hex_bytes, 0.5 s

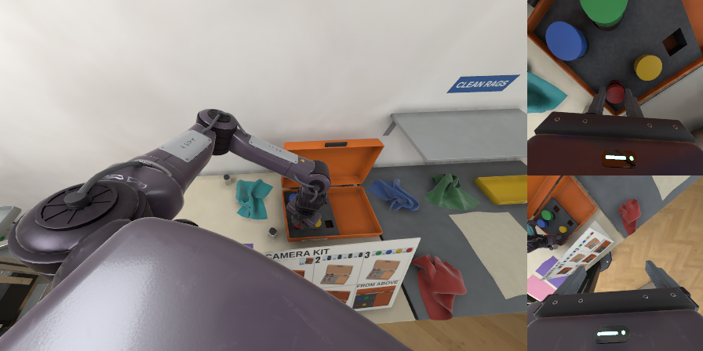R 462 197 24, 0 100 0, 85 0 -52, 110. L 135 668 249, 0 100 0, 75 0 -66, 33. Base. Head 32 54. Camera 733, 0 81 58, 100 0 0

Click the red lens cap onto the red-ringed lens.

7FB7FF7FE8008008000008067FD83B800800800D13800800800800800
